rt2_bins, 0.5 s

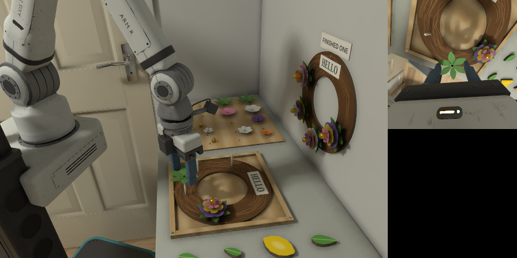R 20 -427 72, 0 -1 -100, -58 -82 1, 56. Base. Camera -473 -663 499, 81 33 -50, 33 -94 -8

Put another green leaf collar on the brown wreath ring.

0 127 128 105 128 128 128 127 128 128 128
